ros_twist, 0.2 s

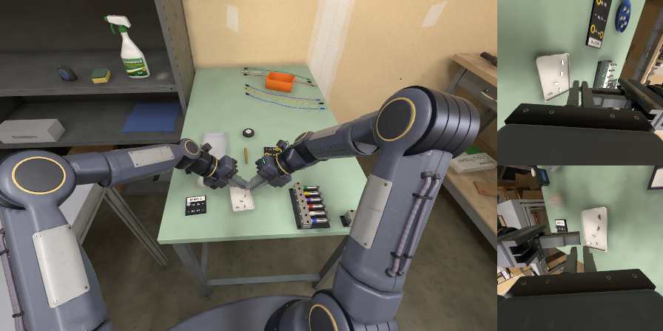R 470 -136 90, 10 70 -70, -10 -70 -71, 11. L 495 -113 78, -10 -70 -71, -10 -70 71, 4. Base. Camera 51 -20 669, 65 -17 -74, -25 -97 0

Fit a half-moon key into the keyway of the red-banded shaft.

right_twist: {linear: {x: 0.000, y: 0.004, z: -0.003}, angular: {x: 0.00, y: 0.00, z: 0.00}}
right_gripper: {position: 0.011}
left_twist: {linear: {x: 0.001, y: -0.003, z: 0.002}, angular: {x: 0.00, y: 0.00, z: 0.00}}
left_gripper: {position: 0.006}
cmd_vel: {linear: {x: 0.000, y: 0.000}, angular: {z: 0.00}}
